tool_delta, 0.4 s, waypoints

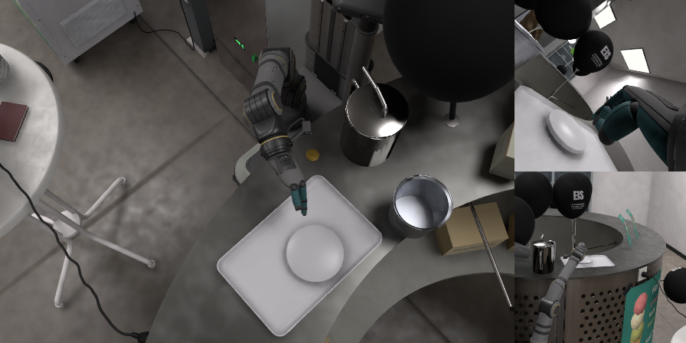R 29 968 291, 21 71 -67, 21 -71 -68, 0, tips 19 38 69, 14 44 106, 5 37 65. Camera 2329, -6 93 36, 100 6 0

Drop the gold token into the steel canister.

R523461473507513493500t499499498i500496499m500500498
